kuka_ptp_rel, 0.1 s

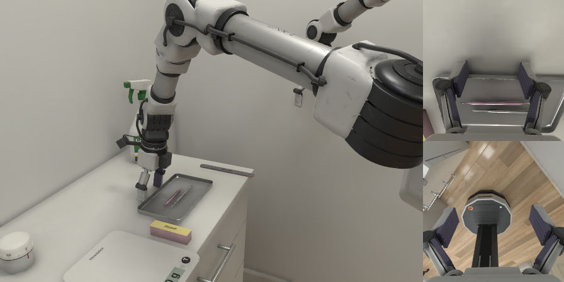R joints 125 -17 68 11 -56 8, 660 -97 199, 0 0 -100, 0 -100 0, 96. L joints 110 19 76 -23 -27 46, 636 430 16, 10 10 -99, 71 -71 0, 70. Torso joints 676. Camera -212 604 511, 85 -36 -38, -38 -93 1

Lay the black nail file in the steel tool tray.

L: PTP_REL {A1 0.20, A2 -0.15, A3 0.57, A4 1.27, A5 0.00, A6 -0.90}
